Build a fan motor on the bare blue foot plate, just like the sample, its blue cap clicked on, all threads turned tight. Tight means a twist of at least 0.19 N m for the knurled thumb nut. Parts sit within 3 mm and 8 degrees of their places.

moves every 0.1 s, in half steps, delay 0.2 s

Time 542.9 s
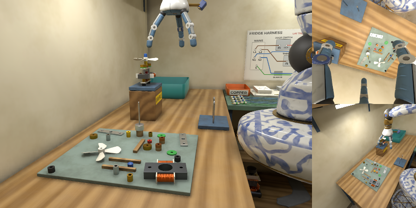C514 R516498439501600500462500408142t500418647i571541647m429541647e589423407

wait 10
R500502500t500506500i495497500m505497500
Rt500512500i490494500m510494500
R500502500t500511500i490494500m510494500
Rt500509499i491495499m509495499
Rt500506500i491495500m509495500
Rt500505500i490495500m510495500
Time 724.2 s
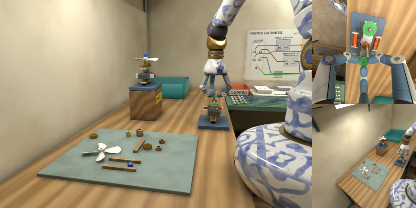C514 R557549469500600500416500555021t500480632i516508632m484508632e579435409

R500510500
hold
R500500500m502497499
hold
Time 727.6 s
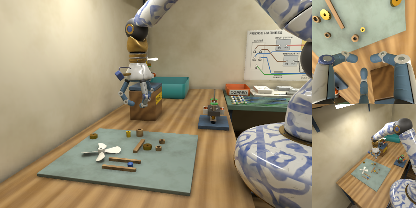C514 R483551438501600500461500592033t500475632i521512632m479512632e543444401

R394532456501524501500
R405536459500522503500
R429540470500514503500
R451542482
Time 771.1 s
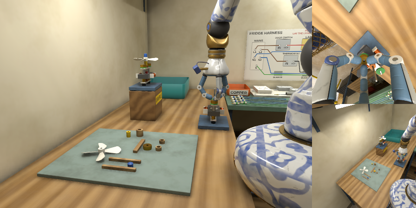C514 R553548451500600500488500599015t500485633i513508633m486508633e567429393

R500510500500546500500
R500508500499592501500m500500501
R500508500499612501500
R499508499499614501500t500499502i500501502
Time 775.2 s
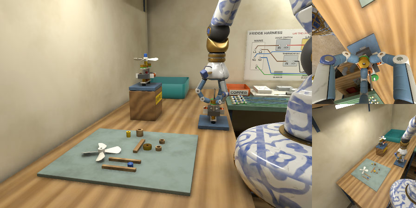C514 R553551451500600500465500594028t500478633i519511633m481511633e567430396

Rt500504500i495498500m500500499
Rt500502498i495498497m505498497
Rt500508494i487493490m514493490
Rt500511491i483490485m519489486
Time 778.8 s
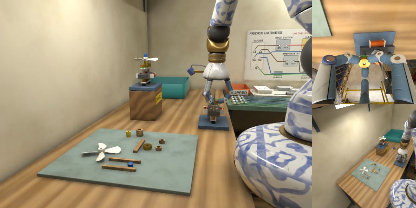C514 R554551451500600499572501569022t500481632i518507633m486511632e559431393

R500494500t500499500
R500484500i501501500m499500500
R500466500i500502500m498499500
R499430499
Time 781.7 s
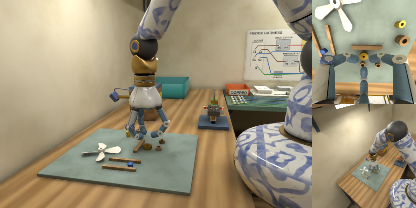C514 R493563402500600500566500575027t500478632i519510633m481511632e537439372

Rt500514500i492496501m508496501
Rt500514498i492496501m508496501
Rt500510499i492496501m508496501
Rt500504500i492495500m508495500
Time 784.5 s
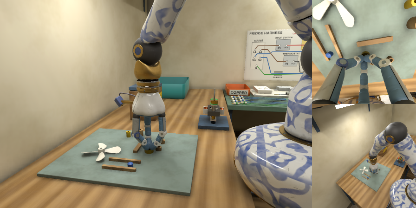C514 R495566395500600500580500560001t500492647i507504647m492504646e537438367

R500484500i499500500
R500494500
hold
hold
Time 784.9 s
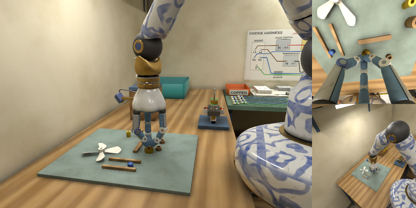C514 R496563395500600500580500560001t500491647i508503647m492504647e538437366

R499508501500504500500t500493494i512507486m488507487
R498516504500508500500t500488487i513508488m486508489
R498518504t500488487i514508491m486508491
R500516503t500490492i507504495m493504495
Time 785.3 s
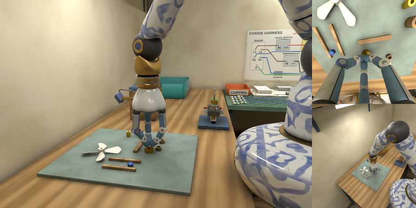C514 R495564395500600500581500559003t500490645i508504644m492505644e538437366

Rt500496496i502502497m498501497
hold
Rt500499501
R500500500t500499501
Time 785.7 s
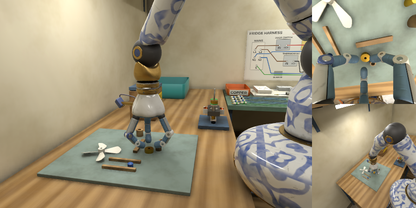C514 R495567396501600500582500557030t500478633i520511633m480512633e536439367

hold
hold
R498512504
R497522506
R498524504
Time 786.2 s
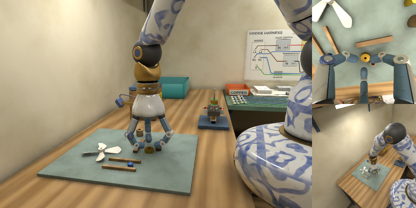C514 R495567396500600500582500557031t500477633i520512632m480512633e536439367

R500520500
R501512501
hold
hold
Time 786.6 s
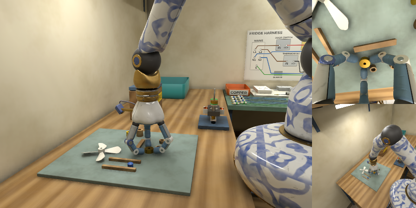C514 R495572396501600500582500557031t500477633i520512632m480512633e532442369

hold
Rt500505500i496497500m504498500
hold
Rt500505500i496497500m504498500
Rt500504500i496498500m504497500
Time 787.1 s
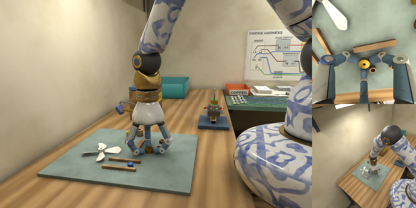C514 R495572397501600500582500557029t500477633i519512632m480511633e532442369

Rt500499500i499500500m504497500
Rt500500498i497498498m503498498
Rt500503496i494496495m506497495
Rt500505497i493496495m506497495
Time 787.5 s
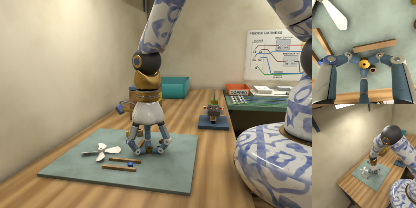C514 R495572397500600500582500557021t500481633i516509633m484509633e532442369

hold
hold
R501482501
R505460506
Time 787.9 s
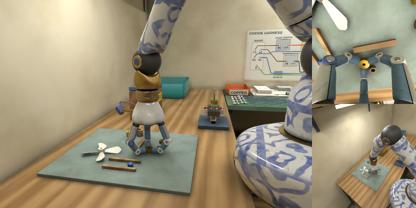C514 R495572397500600500582500557019t500482632i516508632m485508632e532442369

R522432524500502500500i494497497
R539414545500506500500i493497496m506497496
R562422570500510500500t500504498i493496496m507497496
R579440588500512500500t500505497i492496495m508496495
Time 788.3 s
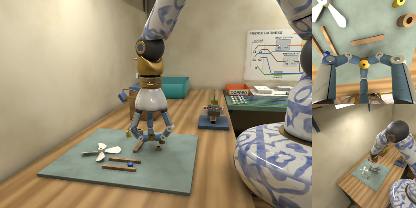C514 R498561400500600500583500556019t500482632i516508632m485508632e538437368

R585452598499512499500t500506497i491495495
R588456601500514497500
R588458601501514499500m509495495
R588456601501514499500
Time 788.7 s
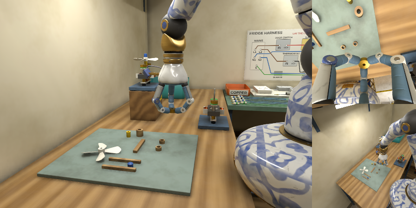C514 R515548419499600499587501549019t500482632i515508632m485508632e552429374

R587456602500514497500
R588458601500514497500
R588458601501514499500
R587460600501514499500
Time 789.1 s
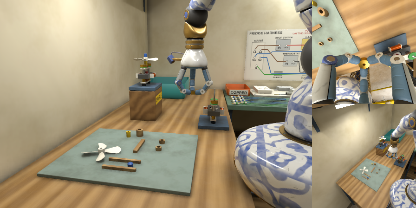C514 R534539441499600499592501539019t500482632i515508632m485508632e560427380

R584478597501512499500
R576502588501510499500
R551532559
R524556529501502499500
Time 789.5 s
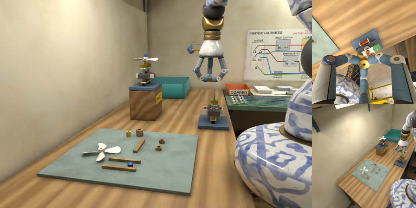C514 R553532462499600500595501530019t500482632i515508632m485508632e561429390

R508552512
R503532503
R501514499
hold
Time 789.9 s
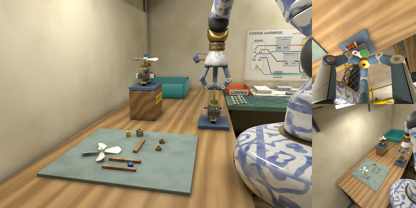C514 R558542469500600499596500528019t500482632i515508632m485508632e557435400

hold
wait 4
R499502501
R497506503501500499500
R497508503504500499500
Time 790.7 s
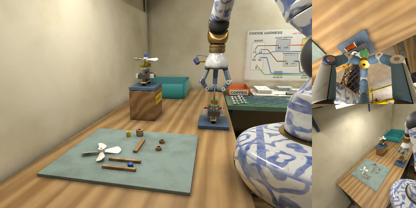C514 R558543468500600500596500528019t500482632i515508632m485508632e557435400

R497510503
R499510501501500499500
R500510500
R500510500
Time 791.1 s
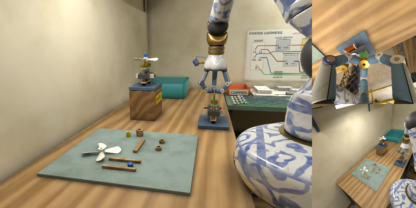C514 R557545469500600502596499528019t500482632i515508632m485508632e556436401

R500510500
R500510500
R500510500t500505498i490495494m509495494
R500512500
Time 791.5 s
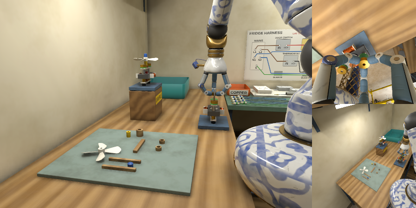C514 R557548469501600502596498528019t500482632i515508632m485508632e555437402

R500512500
R500510500
R500510500
R500500500
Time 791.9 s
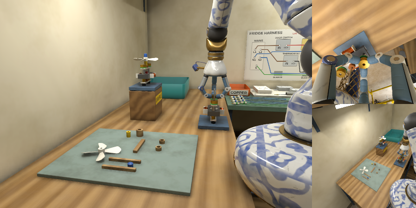C514 R558550469501600502596498528019t500482632i515508632m485508632e555438403

hold
hold
hold
hold
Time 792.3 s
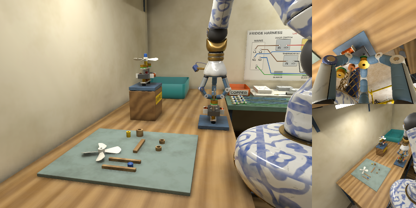C514 R558551469501600502596498528019t500482632i515508632m485508632e555438403

hold
R497500500500530500500
R497500500500560500500
R497500500500580500500
R497500500500588500500
R497500500500558500500
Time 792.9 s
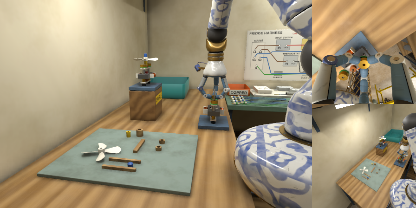C514 R558551469502600502600498507019t500482632i515508632m485509632e553439403

R497500500500522500500
hold
Ri490496493m508493494
hold
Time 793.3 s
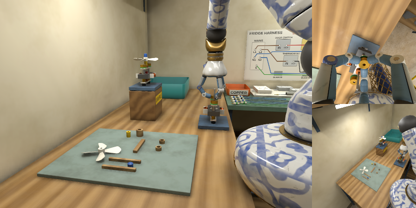C514 R558551469502600501593498465019t500483632i515508632m485509632e548441402

R500500500
hold
hold
hold
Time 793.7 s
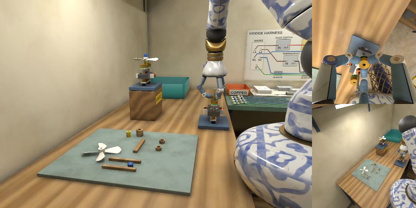C514 R558551469502600501593498464019t500483632i515508632m485509632e548441402

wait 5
Rt500503498i493498495m505496496
Rt500501499i498499499m501499499
Rt500499500i501500500m499500500
Rt500498500i501501500m499501500
Rt500498500i502501500m499501500
Rt500498500m499501500
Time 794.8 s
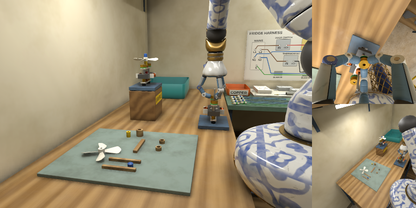C514 R558551469502600501593498465020t500482632i516508632m484509632e548441402

Ri501501500m499500500
Rm499500500
R500496500499486501500
R499486499497442503500
R499480499497404503500i501501500
R501480499499390501500
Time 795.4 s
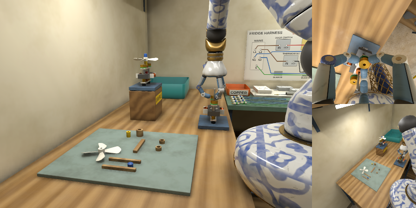C514 R558550469502600501595498469025t500479632i518510632m482510632e549441402

R501486499500388500500t500499500
R500494500500388500500
R500498500500402500500
R500500500500444500500
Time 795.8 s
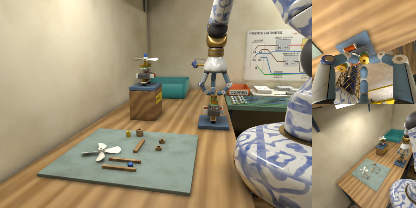C514 R557547469500600500589500545026t500479632i519510632m482510632e557436402

hold
R500500500500498500500
hold
hold
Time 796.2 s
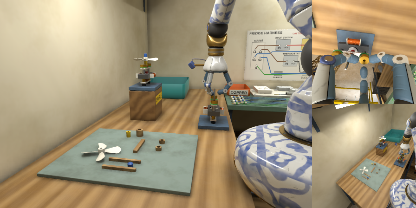C514 R557546469500600500559500580027t500478632i519511632m482510632e561435403

Rt500504500i497499500m503498500
Rt500505500i496498500m504498500
hold
Rt500501500m501500500
Rt500504498i493496496m506496496
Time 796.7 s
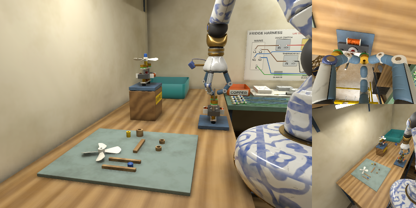C514 R557546469500600500559500580020t500482632i516509632m485509632e561435403

Rt500502500i498499500m501499500
Rt500504498i494497497m506497497
Rt500498501i502501502m498501502
R500502500t500499501
R501510499m497501502
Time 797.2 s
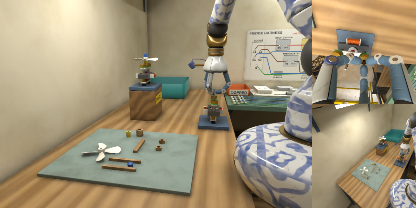C514 R557546469500600500559500580012t500485631i512507631m488507631e561435403

R501516499500514500500i501501501
R500510500499558501500
R500506500499596501500
R500506500500612500500m500500501
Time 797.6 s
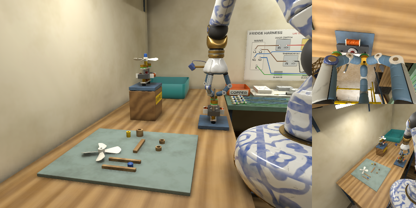C514 R557548469500600500567500574014t500484632i513507631m487507631e560436404

R499506499500614500500t500501500i500501502m500501502
R499506499499614501500
R500502500499586501500
R500494500500500500500m499501503
